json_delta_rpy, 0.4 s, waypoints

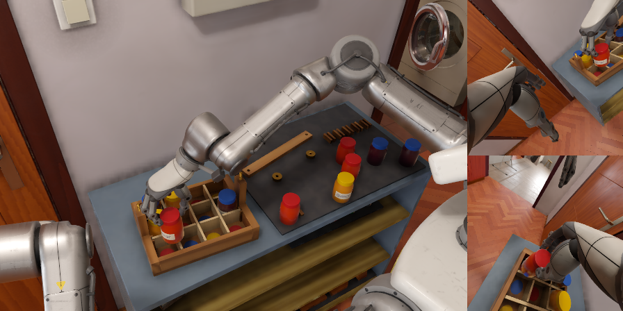R 585 253 176, -1 -1 -100, 35 94 -1, 39, tips 14 22 134, 27 77 136, 7 78 135, -11 47 60. L 548 517 265, 0 0 -100, -94 34 0, 104, tips 9 10 133, 25 -112 135, 7 -113 135, -11 -113 131. Base. Camera 18 555 944, 55 -49 -68, -65 -76 2

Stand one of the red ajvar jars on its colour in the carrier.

{"right": {"position": {"x": 10.3, "y": 17.1, "z": -22.0}, "rotation": {"roll": 0.7, "pitch": -0.7, "yaw": 0.6}, "grip": 0.23, "thumb": {"thumb_x": 1.0, "thumb_y": 27.4, "thumb_z": -7.5}, "index": {"index_x": -2.9, "index_y": -13.6, "index_z": -3.5}, "middle": {"middle_x": -0.5, "middle_y": -14.5, "middle_z": -5.0}, "ring": {"ring_x": 0.0, "ring_y": -0.6, "ring_z": 0.1}}, "left": {"position": {"x": 0.0, "y": -0.6, "z": 0.3}}}
